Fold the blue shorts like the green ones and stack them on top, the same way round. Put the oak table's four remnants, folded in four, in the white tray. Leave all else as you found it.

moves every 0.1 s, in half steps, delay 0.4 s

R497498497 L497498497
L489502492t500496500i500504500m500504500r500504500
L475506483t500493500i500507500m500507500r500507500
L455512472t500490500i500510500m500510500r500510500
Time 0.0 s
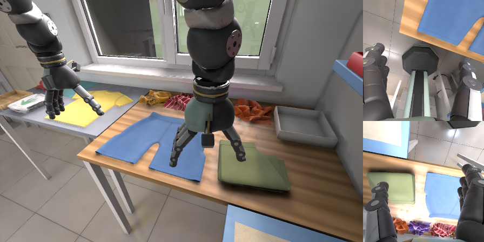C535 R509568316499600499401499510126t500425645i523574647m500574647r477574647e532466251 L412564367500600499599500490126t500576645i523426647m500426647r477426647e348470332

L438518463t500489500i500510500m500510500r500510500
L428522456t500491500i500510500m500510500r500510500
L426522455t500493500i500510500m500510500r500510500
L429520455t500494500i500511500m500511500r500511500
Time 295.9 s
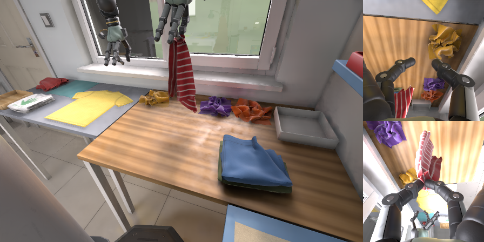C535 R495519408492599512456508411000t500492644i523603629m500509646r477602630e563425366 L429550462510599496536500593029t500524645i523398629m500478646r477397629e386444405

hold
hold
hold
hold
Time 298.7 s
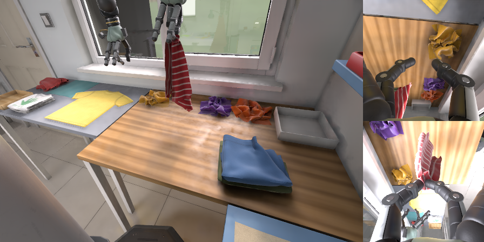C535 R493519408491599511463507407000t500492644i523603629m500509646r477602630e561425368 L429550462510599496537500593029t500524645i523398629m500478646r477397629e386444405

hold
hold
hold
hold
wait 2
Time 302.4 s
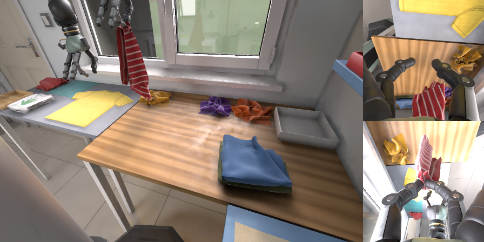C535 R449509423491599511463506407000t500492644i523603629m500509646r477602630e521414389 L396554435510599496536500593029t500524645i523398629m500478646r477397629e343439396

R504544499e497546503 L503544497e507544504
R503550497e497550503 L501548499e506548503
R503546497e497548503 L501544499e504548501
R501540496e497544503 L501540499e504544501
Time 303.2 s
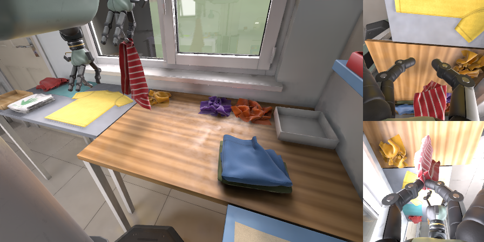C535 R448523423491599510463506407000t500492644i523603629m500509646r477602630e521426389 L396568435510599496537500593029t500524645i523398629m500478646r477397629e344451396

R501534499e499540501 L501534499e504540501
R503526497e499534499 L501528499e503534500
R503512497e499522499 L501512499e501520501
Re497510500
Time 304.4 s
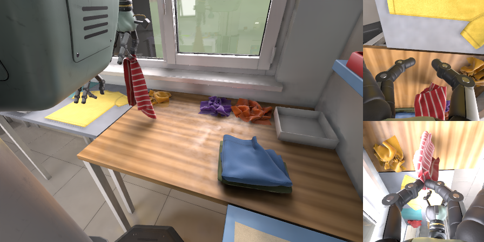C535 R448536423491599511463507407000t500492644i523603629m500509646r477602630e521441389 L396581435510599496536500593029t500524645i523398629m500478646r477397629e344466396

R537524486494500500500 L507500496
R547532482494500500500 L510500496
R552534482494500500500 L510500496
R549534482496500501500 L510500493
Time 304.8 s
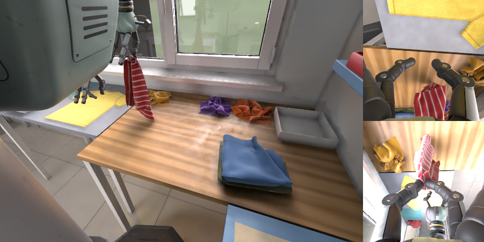C535 R450537422491599510463506407000t500492644i523603629m500509646r477602630e522441388 L395582435510599496536500593029t500524645i523398629m500478646r477397629e344466396

R547538482496500501500 L510500493
R547538482 L511500494
R547540482497500500500 L513500493
R545540483 L514500491
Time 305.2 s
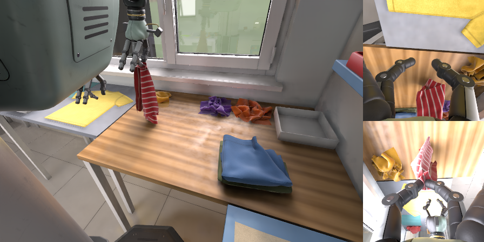C535 R461546418491599506463502407000t500492644i523603629m500509646r477602630e532447387 L398582435510599496536500593029t500524645i523398629m500478646r477397629e344466396

R544542482 L516500490
R544544482e528520489 L517500491
R542544483 L518498490
R541544484 L518500487
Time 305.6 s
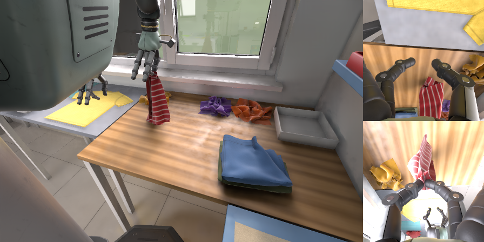C535 R470553415490599504463500407000t500492644i523603629m500509646r477602630e538451385 L400582434510599496536500593029t500524645i523398629m500478646r477397629e345467397

R542546483 L520500486
R541542484 L521500487
R541544482 L521500487
R540544483 L521500487
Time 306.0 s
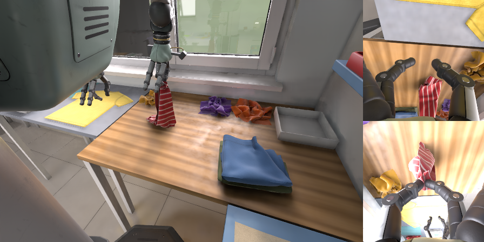C535 R479563412490599504463500407000t500492644i523603629m500509646r477602630e545455382 L403583432510599496536500593029t500524645i523398629m500478646r477397629e347467398

R542546483 L521500487
R541542484 L523500486
R542544483 L524500487
R540542483e528538477 L524500487
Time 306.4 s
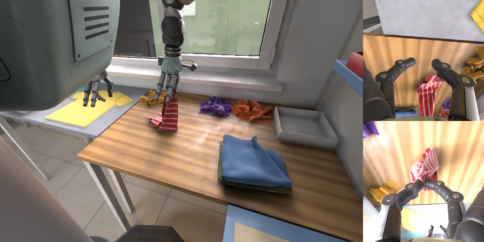C535 R488573408490599504463500407000t500492644i523603629m500509646r477602630e552462379 L408583429510599496536500593029t500524645i523398629m500478646r477397629e349468399

R541542484e528538474 L525502486
R542544483 L527502484e523502508
R542544483e521532476 L527500484
R541542484e524542470 L530500484
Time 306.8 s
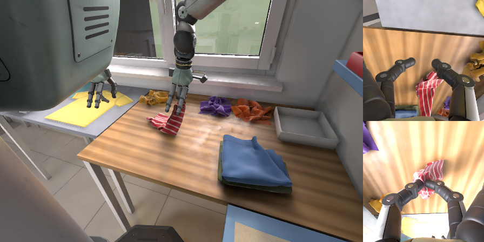C535 R497583405491599504463500407000t500492644i523603629m500509646r477602630e558468374 L413583427510599496536500593029t500524645i523398629m500478646r477397629e352469400

R541542484 L531502483
R542544483 L531500483
R542544483 L532500482
R538540484 L531502483
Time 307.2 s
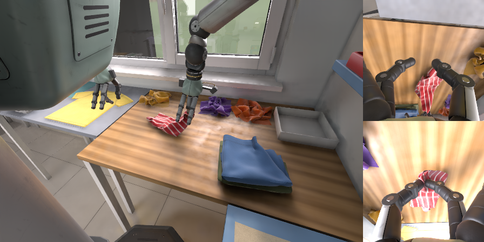C535 R506593402491599504463500407000t500492644i523603629m500509646r477602630e564475369 L419584424510599496536500593029t500524645i523398629m500478646r477397629e356469401

R531532486 L527500484
R521522490500498500500 L520500489
R511510494
hold
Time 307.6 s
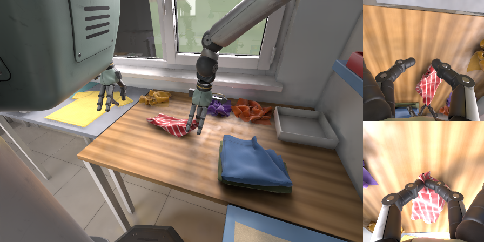C535 R516603399491599504463500407000t500492644i523603629m500509646r477602630e568481363 L426584421510599496536500593029t500524645i523398629m500478646r477397629e360470402

L497498497
hold
L499498499
hold
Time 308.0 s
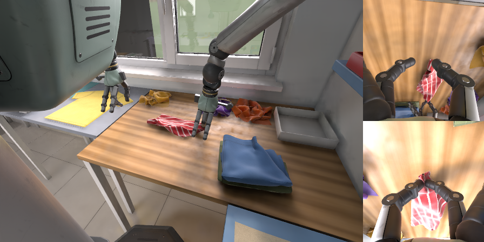C535 R520607397490599504464500407000t500492644i523603629m500509646r477602630e570483360 L430585419509599496536500593029t500524645i523398629m500478646r477397629e364471403

R499500499
hold
R499498499
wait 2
R499498499
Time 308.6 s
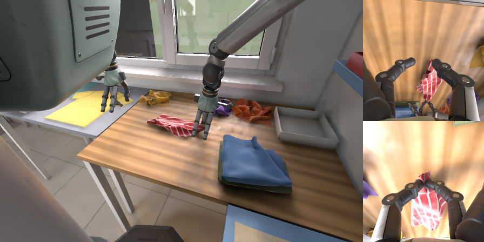C535 R520607397491599504464500407000t500492644i523603629m500509646r477602630e570483360 L430585419510599496536500593029t500524645i523398629m500478646r477397629e364471403

L510498496
L528500491
L551502486
L573506480
L582510480
L583514479e581518504
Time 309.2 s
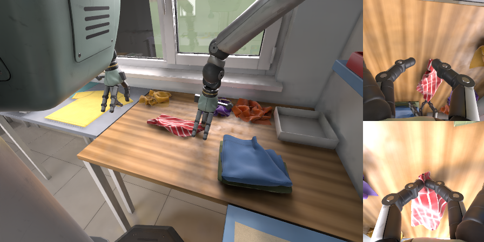C535 R520607397491599504464500407000t500492644i523603629m500509646r477602630e570483360 L431584419510599496536500593029t500524645i523398629m500478646r477397629e364471403

L576518480e576518500
L569522481
L565532483
L558546484
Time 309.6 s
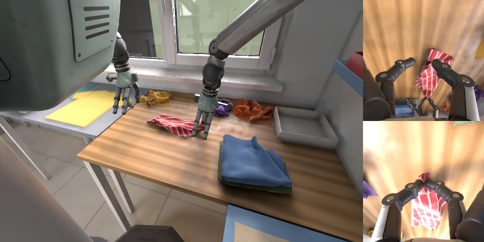C535 R520607397491599504464500407000t500492644i523603629m500509646r477602630e570484360 L445586416509599496537500593029t500524645i523398629m500478646r477397629e377475405

L549550487
L538544490
L520528494
L506512494
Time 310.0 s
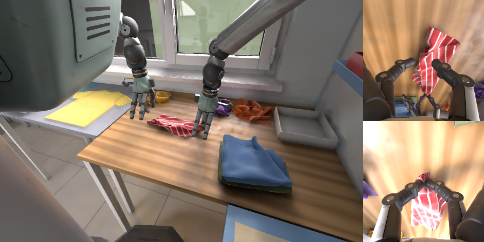C535 R520607397491599504464500407000t500492644i523603629m500509646r477602630e570484360 L462592412509599496537500593029t500524645i523398629m500478646r477397629e393480404

hold
hold
hold
hold
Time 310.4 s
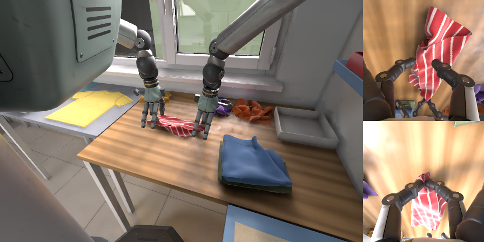C535 R520607398490599504464500407000t500492644i523603629m500509646r477602630e570484360 L471601410509599496537501593029t500524645i523398629m500478646r477397629e403488401

hold
L496498499
hold
L496498499
hold
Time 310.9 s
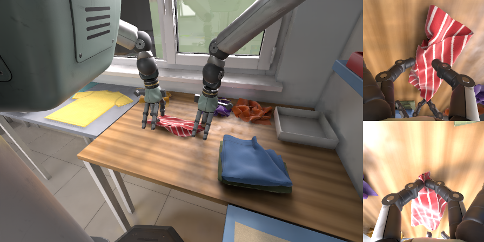C535 R520607397491599504464500407000t500492644i523603629m500509646r477602630e570484360 L471602410510599496536500593029t500524645i523398629m500478646r477397629e403488401

hold
L497508497
L497518497
L499524496
L500522497
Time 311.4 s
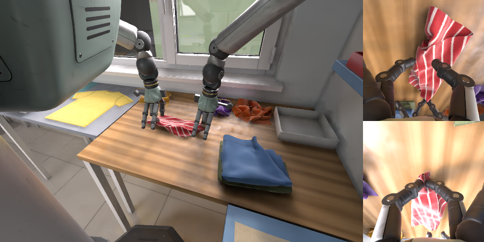C535 R520607397491599504464500407000t500492644i523603629m500509646r477602630e570484360 L470602410510599496536500593029t500524645i523398629m500478646r477397629e402488401

L499522496
L497520497
L497512497
hold
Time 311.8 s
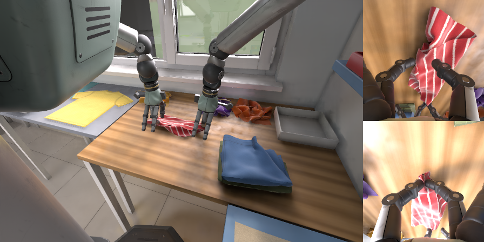C535 R520607397491599504464500407000t500492644i523603629m500509646r477602630e570484360 L470605410509599496536500593029t500524645i523398629m500478646r477397629e403490401

hold
L499498499
hold
Lt500496500m500506500
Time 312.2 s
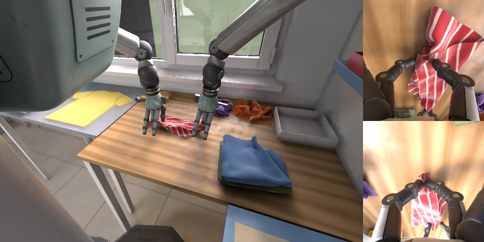C535 R520607397491599504464500407000t500492644i523603629m500509646r477602630e570484360 L470609409509599496537500593029t500524645i523398629m500478646r477397629e404493400

Lt500481498m500512499
Lm500512498
Lm500513497
Lm500511497
Lt500496499
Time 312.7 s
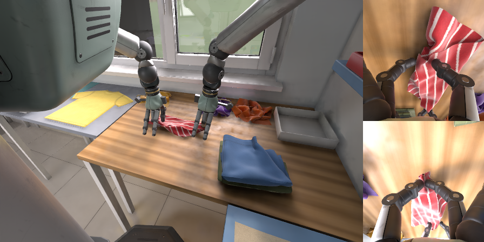C535 R520607397491599504464500407000t500492644i523603629m500509646r477602630e570484360 L470609409510599496536500593024t500522645i523398629m500480646r477397629e404493400

Lm500507498
hold
hold
hold
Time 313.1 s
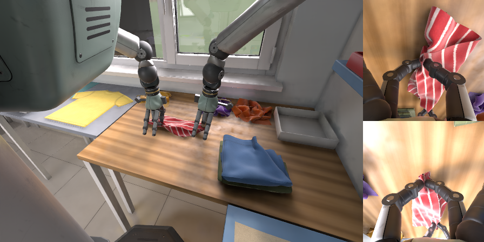C535 R520607397491599504464500407000t500492644i523603629m500509646r477602630e570484360 L470609409510599496536500593000t500508644i523398629m500491645r477397629e404493400

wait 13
R496490499 L494490500
R494480497 L489478500
R489468494 L483466500
R486458492 L479456499
R482452490 L476448499
R482448487 L476446499
R480444486e506472497 L472442497e472456511
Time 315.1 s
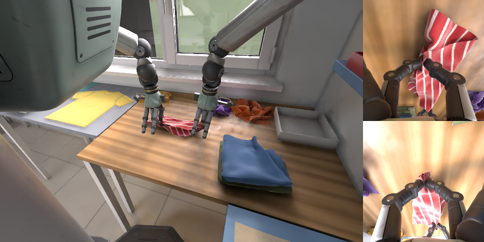C535 R519604397491599504464500407000t500492644i523603629m500509646r477602630e570483360 L469607410510599496536500593000t500508644i523398629m500491646r477397629e403492400

R477442483e504470499 L472438494
R473438479e504470499 L467432490
R470434476 L465428487
R469430475 L465424487
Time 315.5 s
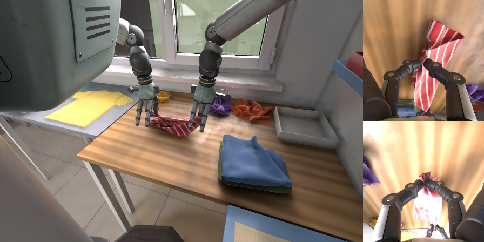C535 R516594395490599504464500407000t500492644i523603629m500509646r477602630e572479358 L464596410510599496536500593000t500508644i523398629m500491646r477397629e396485403

R470428473 L466424486
R474428472 L469426483
R476428473497500500500 L472426483
R479426473492500503500 L475424483
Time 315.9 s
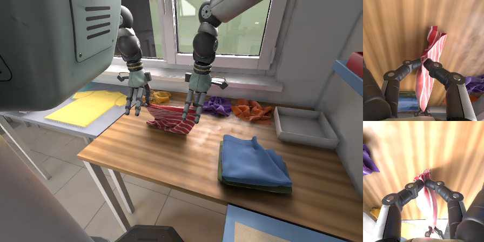C535 R510580391490599504464500407000t500492644i523603629m500509646r477602630e573472357 L457581408510599497536500593000t500508644i523398629m500491646r477397629e387474405

R480426475487500504500e497460497 L476426482
R482426476487498504500 L477426480e473450490
R484428476487498504500 L480428480e477450489
R487442479490500504500 L484442484
